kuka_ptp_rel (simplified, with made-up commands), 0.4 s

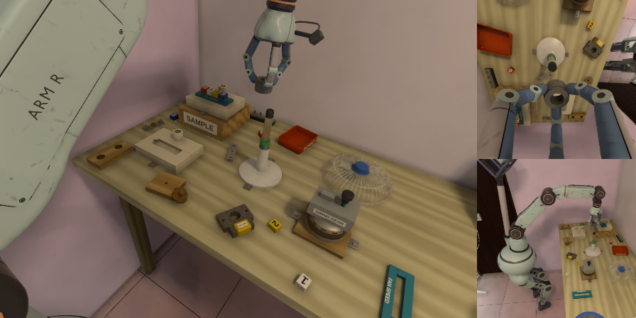R joints 27 34 54 6 88 -158, 523 -250 292, -6 6 -100, -65 75 9, 35, tips 0 -25 146, 22 13 147, -23 13 146. Torso joints 253. Camera -80 -249 529, 78 6 -63, 13 -99 7

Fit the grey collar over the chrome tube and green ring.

PTP_REL {A1 1.84, A2 1.50, A3 -3.49, A4 0.01, A5 2.24, A6 -4.25}
GRIP(20.0)
SET_thumb({thumb_x 0.0, thumb_y -0.2, thumb_z 0.1})
SET_index({index_x 0.3, index_y -0.1, index_z 0.1})
SET_middle({middle_x -1.0, middle_y -0.1, middle_z 1.0})
